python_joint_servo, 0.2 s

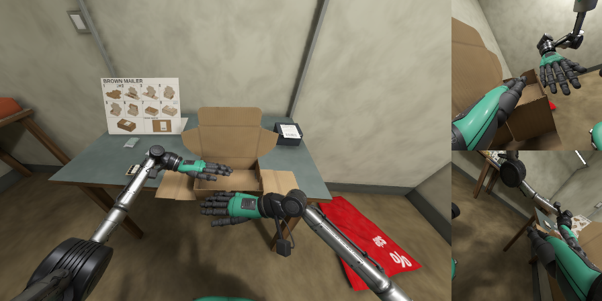R joints 14 33 -34 120 64 -61 -40, 360 0 803, 5 27 -96, 19 94 27, 30, tips 56 104 74, 27 144 97, 4 153 102, -18 145 97, -38 123 86. L joints 35 19 -16 72 90 -91 -64, 482 88 817, -26 -47 -84, -17 88 -44, 30, tips 55 -104 75, 26 -144 97, 4 -153 101, -18 -145 97, -40 -121 88. Torso joints 239. Base. Camera 144 4 1299, 75 4 -66, 4 -100 -1
right.servo_j([0.249, 0.580, -0.587, 2.091, 1.114, -1.057, -0.692])
right.gripper.move(0.030)
right.move_thumb(0.056, 0.104, 0.074)
right.move_index(0.027, 0.144, 0.097)
right.move_middle(0.004, 0.153, 0.102)
right.move_ring(-0.018, 0.145, 0.097)
right.move_little(-0.038, 0.123, 0.086)
left.servo_j([0.618, 0.333, -0.278, 1.263, 1.566, -1.582, -1.118])
left.gripper.move(0.030)
left.move_thumb(0.055, -0.104, 0.075)
left.move_index(0.026, -0.144, 0.097)
left.move_middle(0.004, -0.153, 0.101)
left.move_ring(-0.018, -0.145, 0.097)
left.move_little(-0.040, -0.121, 0.088)
torso.move(0.239)
base.move(0.000, 0.000, 0.000)

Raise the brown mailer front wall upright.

right.servo_j([0.253, 0.578, -0.588, 2.087, 1.112, -1.060, -0.687])
right.move_index(0.027, 0.143, 0.096)
right.move_ring(-0.018, 0.145, 0.098)
right.move_little(-0.042, 0.124, 0.084)
left.servo_j([0.583, 0.330, -0.269, 1.271, 1.544, -1.526, -1.251])
left.move_ring(-0.018, -0.144, 0.098)
left.move_little(-0.040, -0.120, 0.088)
